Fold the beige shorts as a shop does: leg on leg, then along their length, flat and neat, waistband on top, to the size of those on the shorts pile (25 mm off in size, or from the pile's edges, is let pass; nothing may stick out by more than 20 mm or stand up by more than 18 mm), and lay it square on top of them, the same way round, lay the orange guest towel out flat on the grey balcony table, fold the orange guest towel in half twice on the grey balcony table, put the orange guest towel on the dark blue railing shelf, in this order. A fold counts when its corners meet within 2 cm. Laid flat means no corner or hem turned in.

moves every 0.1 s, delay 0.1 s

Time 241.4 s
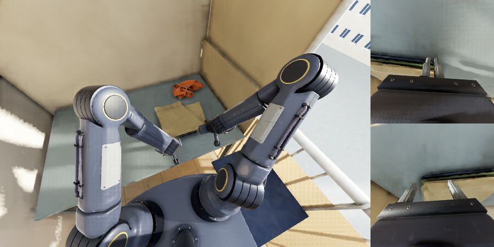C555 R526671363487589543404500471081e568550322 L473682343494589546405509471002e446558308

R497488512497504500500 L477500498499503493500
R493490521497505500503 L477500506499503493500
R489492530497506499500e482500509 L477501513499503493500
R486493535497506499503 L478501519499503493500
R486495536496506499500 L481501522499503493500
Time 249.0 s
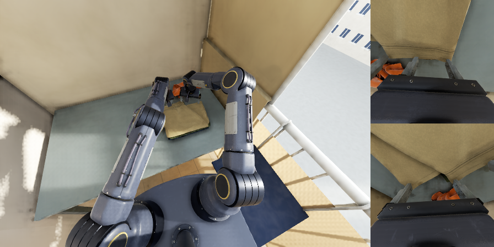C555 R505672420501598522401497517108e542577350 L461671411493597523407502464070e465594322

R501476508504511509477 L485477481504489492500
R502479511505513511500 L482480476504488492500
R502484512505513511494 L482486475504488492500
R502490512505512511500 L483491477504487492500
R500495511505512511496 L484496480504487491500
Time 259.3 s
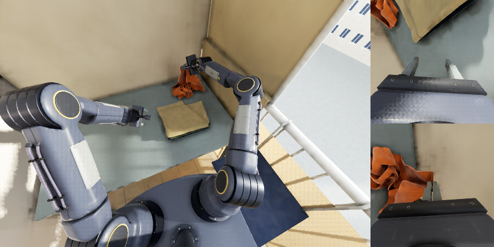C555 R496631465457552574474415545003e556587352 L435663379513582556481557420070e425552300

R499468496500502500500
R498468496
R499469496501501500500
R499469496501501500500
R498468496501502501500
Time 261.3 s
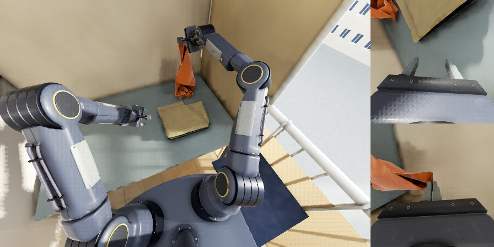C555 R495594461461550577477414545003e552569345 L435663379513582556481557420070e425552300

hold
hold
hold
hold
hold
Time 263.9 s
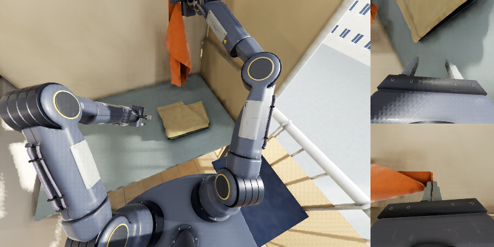C555 R486540455452511587495401509003e549558338 L435663379513582556481557420070e425552300

R486470490506498503500
R488477492505499503500
R491484494504500502500
R494488494503500501500
R498493496
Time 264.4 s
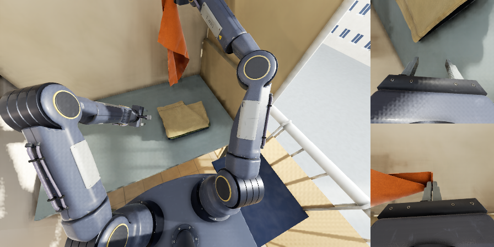C555 R479528451450501587499400501003e545556337 L435663379513582556481557420070e425552300

hold
hold
hold
hold
hold
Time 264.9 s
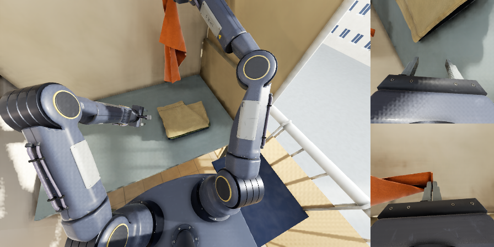C555 R479527451450500587500400500003e545556337 L435663379513582556481557420070e425552300

R500500497
hold
hold
hold
hold
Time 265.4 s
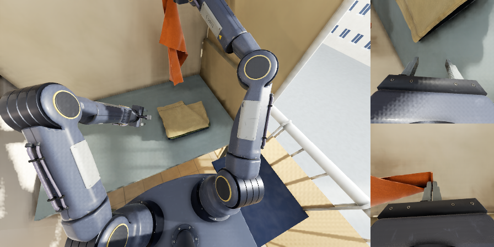C555 R479527450450500587500400500003e545556336 L435663379513582556481557420070e425552300

hold
hold
hold
hold
hold
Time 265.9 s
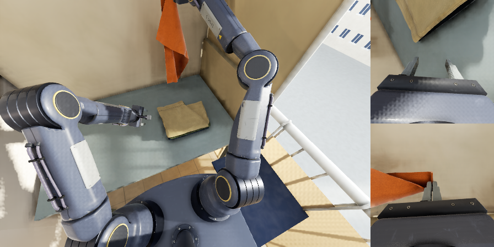C555 R479527450450500587500400500003e545556336 L435663379513582556481557420070e425552300

hold
hold
hold
hold
hold
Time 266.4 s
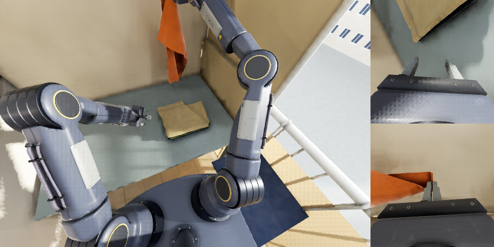C555 R479527451450500587500400500003e545556336 L435663379513582556481557420070e425552300

hold
hold
hold
hold
hold
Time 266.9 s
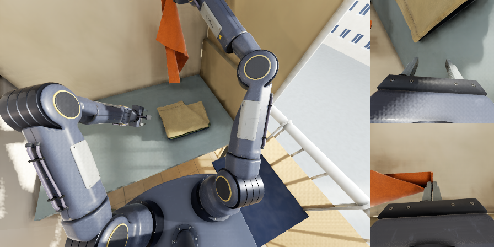C555 R479527450450500587500400500003e545556336 L435663379513582556481557420070e425552300

hold
hold
hold
hold
hold
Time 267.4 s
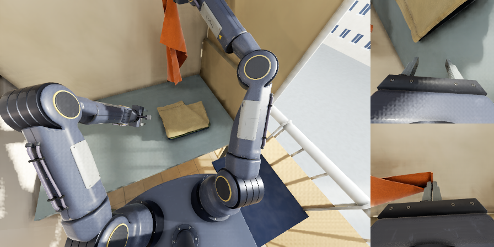C555 R479527450450500587500400500003e545556336 L435663379513582556481557420070e425552300

hold
hold
hold
hold
hold
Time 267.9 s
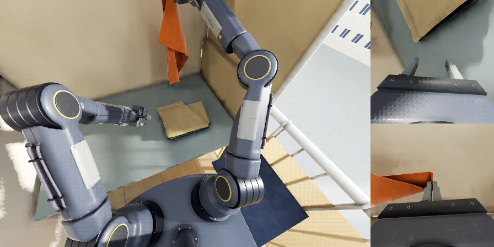C555 R479527450450500587500400500003e545556336 L435663379513582556481557420070e425552300

hold
hold
hold
hold
hold
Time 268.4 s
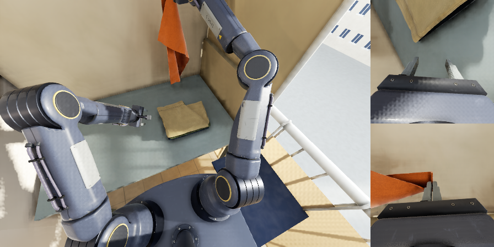C555 R479527450450500587500400500003e545556336 L435663379513582556481557420070e425552300

hold
hold
hold
hold
hold
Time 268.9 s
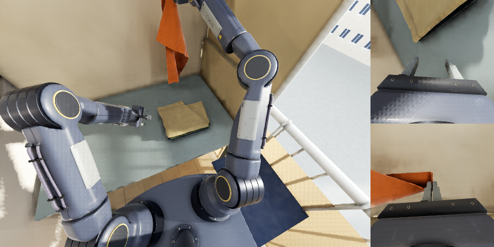C555 R479527450450500587500400500003e545556336 L435663379513582556481557420070e425552300

hold
hold
hold
hold
hold
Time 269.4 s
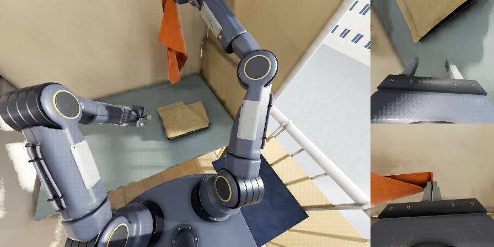C555 R479527450450500587500400500003e545556336 L435663379513582556481557420070e425552300

hold
hold
hold
hold
hold
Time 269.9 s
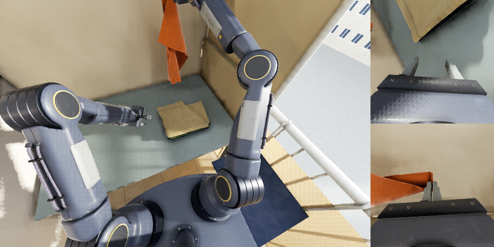C555 R479527450450500587500400500003e545556336 L435663379513582556481557420070e425552300

hold
hold
hold
B500502500
B501511503
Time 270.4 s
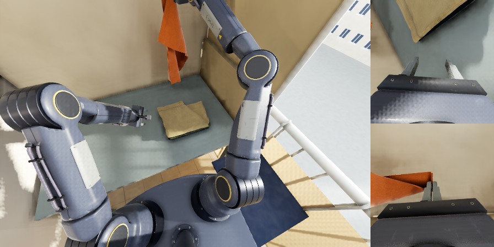C555 R479527450450500587500400500003e545556336 L435663379513582556481557420070e425552300

B502525506
B502539509
B502549511
B503556513
B503558514
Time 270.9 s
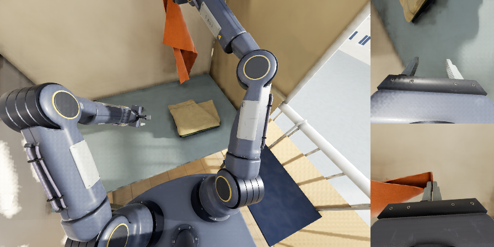C555 R478527450450500587500400500003e548556337 L434663379513582556481557420070e428552301

R500499499 B503555513
B503551512
B502542509
B501527506
B501513503
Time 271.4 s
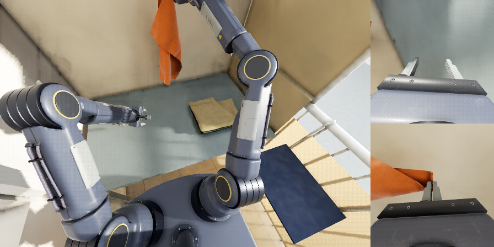C555 R479527451450500587499400500003e548556337 L436663379514582556481557420070e428552301

hold
hold
hold
hold
hold
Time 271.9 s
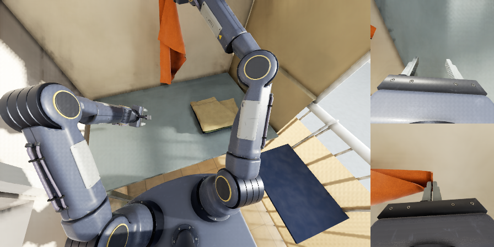C555 R479527451450500587500400500003e545556336 L435663379513582556481557420070e425552300

hold
hold
hold
hold
hold
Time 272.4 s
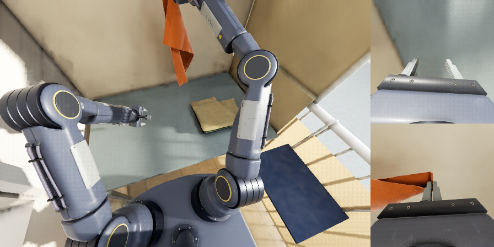C555 R479527451450500587500400500003e545556337 L435663379513582556481557420070e425552300

hold
hold
hold
hold
hold
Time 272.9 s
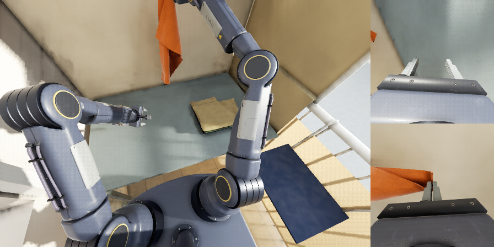C555 R479527451450500587500400500003e545556337 L435663379513582556481557420070e425552300

hold
hold
hold
hold
hold
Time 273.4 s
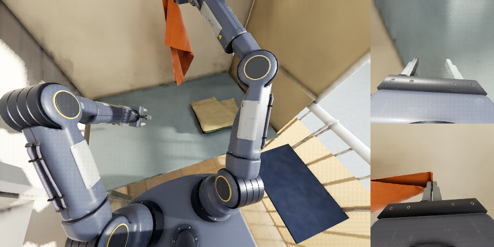C555 R479527451450500587500400500003e545556337 L435663379513582556481557420070e425552300

hold
hold
hold
hold
hold
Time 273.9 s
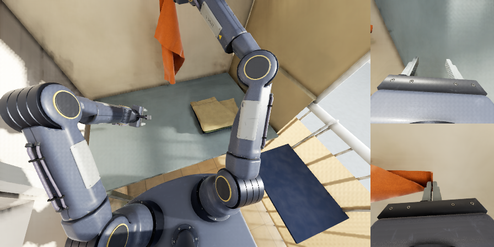C555 R479527451450500587500400500003e545556337 L435663379513582556481557420070e425552300

hold
hold
hold
hold
hold
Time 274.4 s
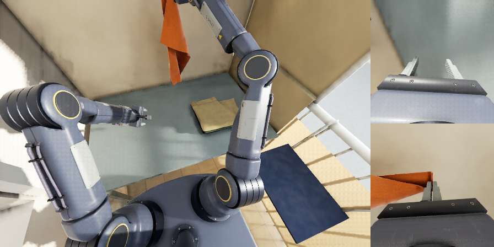C555 R479527451450500587500400500003e545556337 L435663379513582556481557420070e425552300

hold
hold
hold
hold
hold
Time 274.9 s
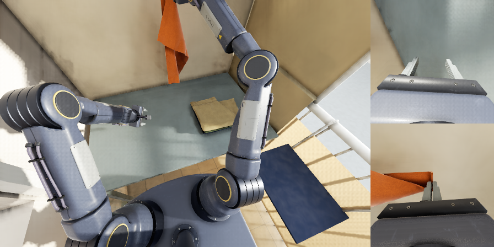C555 R479527451450500587500400500003e545556337 L435663379513582556481557420070e425552300

hold
hold
hold
hold
hold
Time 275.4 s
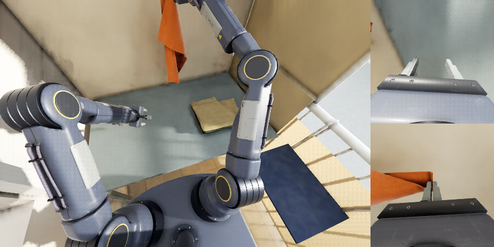C555 R479527451450500587500400500003e545556337 L435663379513582556481557420070e425552300

hold
hold
hold
hold
hold
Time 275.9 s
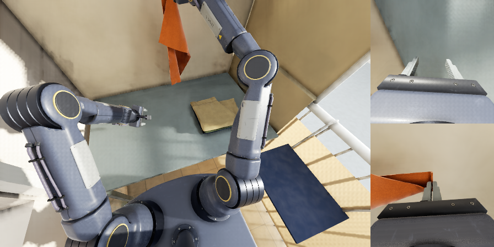C555 R479527451450500587500400500003e545556337 L435663379513582556481557420070e425552300

hold
hold
hold
hold
hold
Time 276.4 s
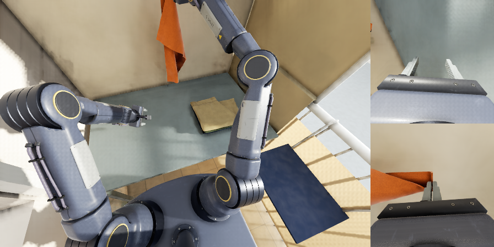C555 R479527451450500587500400500003e545556337 L435663379513582556481557420070e425552300

hold
hold
hold
hold
hold
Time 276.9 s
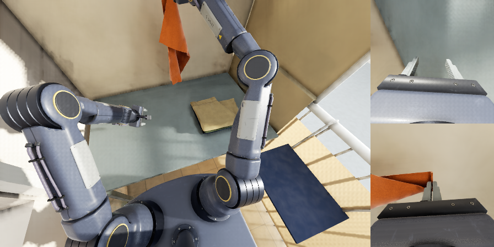C555 R479527451450500587500400500003e545556337 L435663379513582556481557420070e425552300

hold
hold
hold
hold
hold
